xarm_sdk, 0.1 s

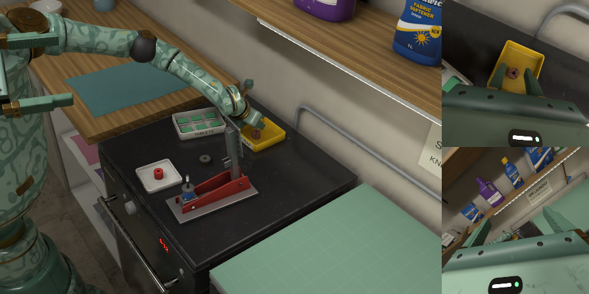R 426 -109 608, 73 68 -8, 62 -70 -37, 110. L 561 585 67, 24 62 -74, 92 -39 -2, 39. Base. Camera 878 -618 973, -26 73 -63, 94 35 1
right.set_servo_cartesian([426.5, -108.8, 608.0, -101.7, -67.9, -35.8])
right.set_gripper_position(850)
left.set_servo_cartesian([561.1, 584.8, 67.1, -178.1, -42.0, 66.0])
left.set_gripper_position(300)
base.move(0.0, 0.0, 0.0)

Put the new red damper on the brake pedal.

right.set_servo_cartesian([426.5, -108.9, 607.9, -101.8, -67.9, -35.8])
left.set_servo_cartesian([544.6, 562.5, 79.7, -178.3, -40.9, 63.1])
left.set_gripper_position(323)
base.move(0.0, 0.1, 0.0)
